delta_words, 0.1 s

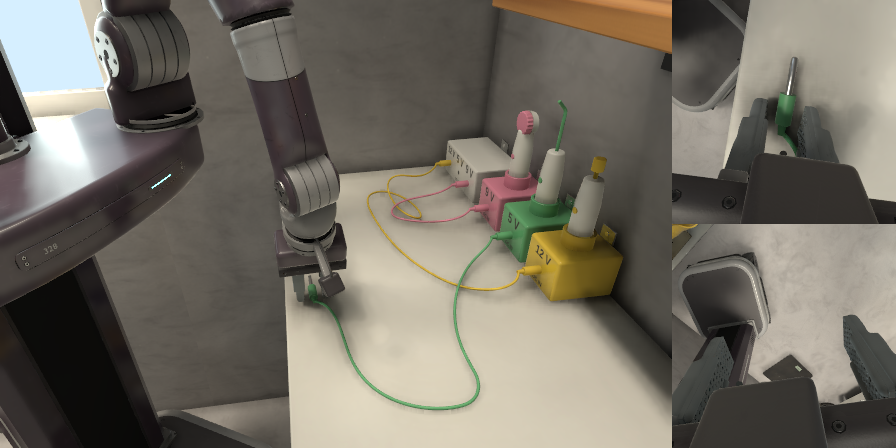R -305 216 106, 0 100 0, -38 0 -92, 94. L -55 454 549, -5 96 29, 99 0 17, 28. Base. Camera 477, -2 52 85, 100 4 0

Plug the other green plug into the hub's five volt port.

R right 0 tipaway 0 L down 8 near 1 tipaway 0 B500500500
